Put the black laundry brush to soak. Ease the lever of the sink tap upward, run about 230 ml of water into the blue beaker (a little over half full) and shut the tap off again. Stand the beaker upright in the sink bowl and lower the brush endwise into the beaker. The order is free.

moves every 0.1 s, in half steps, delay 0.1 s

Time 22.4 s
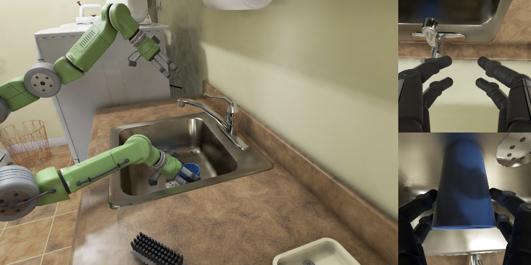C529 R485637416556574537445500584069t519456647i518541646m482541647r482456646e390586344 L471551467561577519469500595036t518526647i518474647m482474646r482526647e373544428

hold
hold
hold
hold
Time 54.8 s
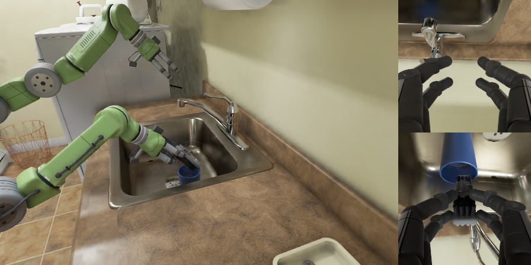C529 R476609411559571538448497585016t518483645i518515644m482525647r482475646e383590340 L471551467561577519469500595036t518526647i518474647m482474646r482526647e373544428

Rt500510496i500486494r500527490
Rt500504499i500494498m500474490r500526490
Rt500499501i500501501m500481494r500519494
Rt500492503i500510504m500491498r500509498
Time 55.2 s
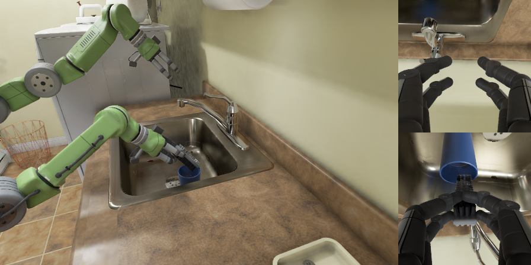C529 R476609411559571538448497585000t518492641i518504640m482524646r482476646e383590340 L471551467561577519469500595036t518526647i518474647m482474646r482526647e373544428

Rt500489504i500514505m500496499r500504499
Rt500496501i500506502m500488497r500512497
Rt500507497i500491496m500478492r500522492
Rt500513494i500483492m500473489r500527489
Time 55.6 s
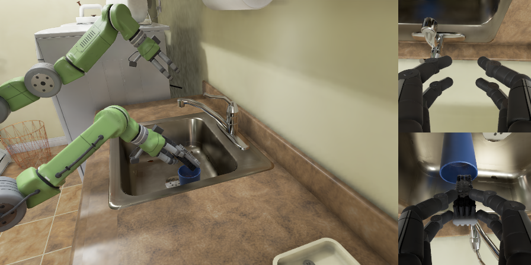C529 R476609411559571538448497585016t518483645i518515644m482525647r482475646e383590340 L471551467561577519469500595036t518526647i518474647m482474646r482526647e373544428

Rt500510496r500527490
Rt500504498i500494497m500474490r500526490
Rt500499501i500501501m500481494r500519494
Rt500492504i500510505m500491498r500509498
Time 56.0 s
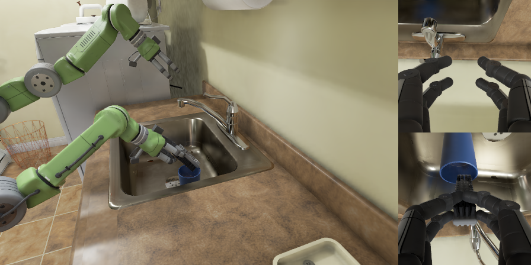C529 R476609411559571538448497585000t518492641i518504640m482524646r482476646e383590340 L471551467561577519469500595036t518526647i518474647m482474646r482526647e373544428

Rt500489504i500515505m500496499r500504499
Rt500496501i500506502m500488497r500512497
Rt500508496i500491495m500478492r500522492
Rt500513494i500482492m500473489r500527489
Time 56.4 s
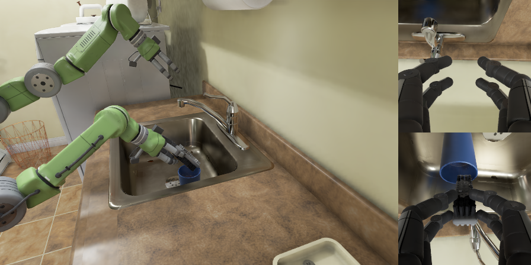C529 R476609411559571538448497585016t518483645i518515644m482525647r482475646e383590340 L471551467561577519469500595036t518526647i518474647m482474646r482526647e373544428

Rt500509496i500486494r500527490
Rt500504499i500494498m500474490r500526490
Rt500499501i500501501m500481493r500519493
Rt500492504i500511505m500491498r500509498
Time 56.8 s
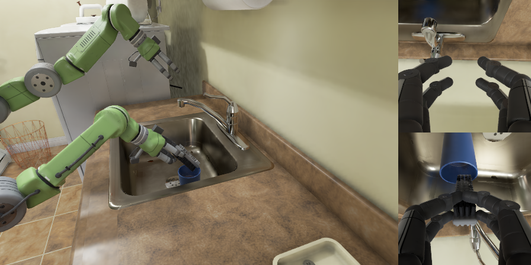C529 R476609411559571538448497585000t518492641i518504640m482524646r482476646e383590340 L471551467561577519469500595036t518526647i518474647m482474646r482526647e373544428

Rt500489504i500515505m500496499r500504499
Rt500496501i500506502m500488497r500512497
Rt500508496i500490495m500478492r500522492
Rt500513495i500482492m500473490r500527490
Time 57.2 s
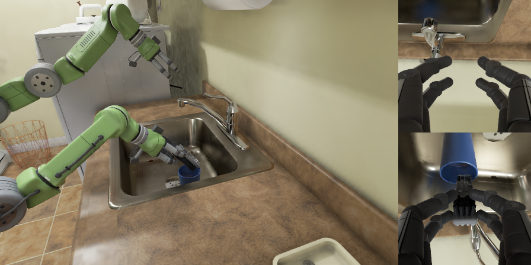C529 R476609411559571538448497585017t518483645i518515644m482525646r482475646e383590340 L471551467561577519469500595036t518526647i518474647m482474646r482526647e373544428

hold
Rt500504498i500494497m500474490
Rt500499501i500501501m500481494r500519494
Rt500492503i500511505m500491498r500509498
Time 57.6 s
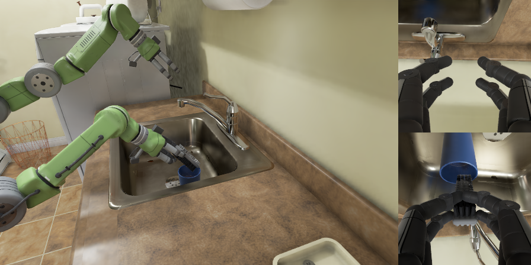C529 R476609411559571538448497585000t518492642i518504640m482524646r482476646e383590340 L471551467561577519469500595036t518526647i518474647m482474646r482526647e373544428

Rt500489504i500515505m500496499r500504499
Rt500496501i500505502m500488497r500512497
Rt500507496i500490495m500478492r500522492
Rt500513494i500482492m500473489r500527489
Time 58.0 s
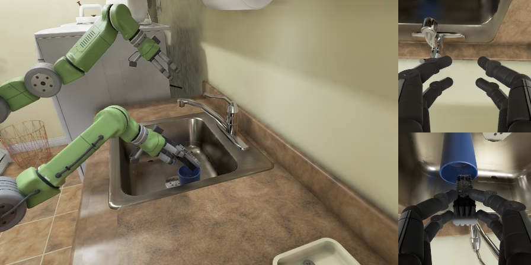C529 R476609411559571538448497585016t518483645i518515644m482525647r482475646e383590340 L471551467561577519469500595036t518526647i518474647m482474646r482526647e373544428

Rt500510496i500486494
Rt500504499i500494498r500526490
Rt500499501i500501501m500481494r500519494
Rt500492503i500511504m500491498r500509498
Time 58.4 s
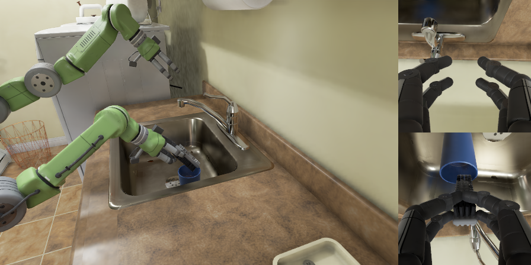C529 R476609411559571538448497585000t518492641i518504640m482524646r482476646e383590340 L471551467561577519469500595036t518526647i518474647m482474646r482526647e373544428

Rt500490504i500515505m500496499r500504499
Rt500496502i500506502m500488497r500512497
Rt500507497i500490496m500478492r500522492
Rt500513494i500482492m500473489r500527489
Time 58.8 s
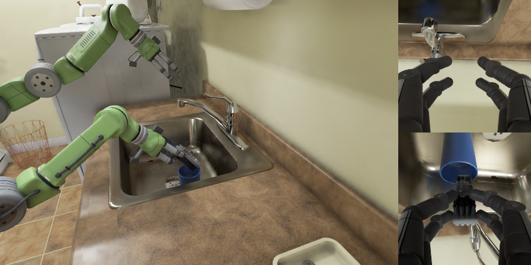C529 R476609411559571538448497585016t518483645i518515644m482525647r482475646e383590340 L471551467561577519469500595036t518526647i518474647m482474646r482526647e373544428

Rr500527490
Rt500504498i500494497r500526490
Rt500499501i500501501m500481494r500519494
Rt500492504i500511505m500491498r500509498
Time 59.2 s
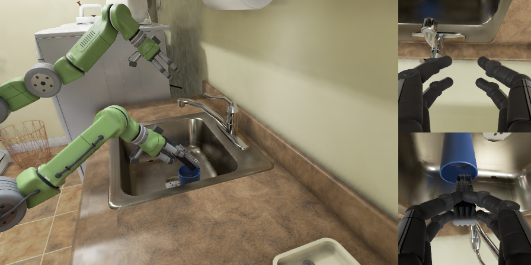C529 R476609411559571538448497585000t518492641i518504640m482524646r482476646e383590340 L471551467561577519469500595036t518526647i518474647m482474646r482526647e373544428

Rt500489504i500515505m500496499r500504499
Rt500495502i500507503m500490498r500510498
Rt500506497i500492496m500480493r500520493
Rt500514494i500482491m500473489r500527489
